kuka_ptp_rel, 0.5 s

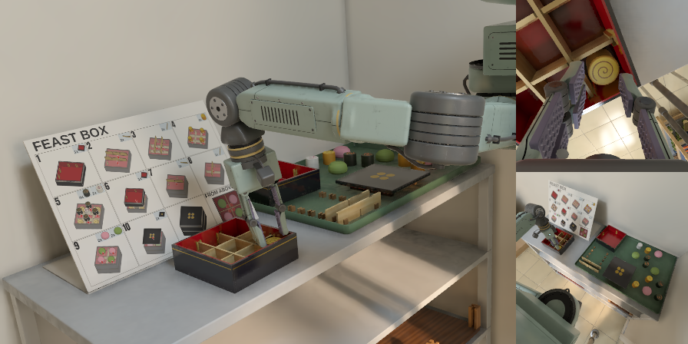R joints -107 100 84 103 -110 -98 27, 497 365 67, -7 -16 -98, -40 -90 18, 36. Torso joints 618. Base. Camera -222 1027 458, 71 -64 -28, -69 -72 -10

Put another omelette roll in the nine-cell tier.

PTP_REL {A1 0.90, A2 2.99, A3 -5.27, A4 10.95, A5 -4.05, A6 0.03, A7 -1.78}
GRIP(45.7)
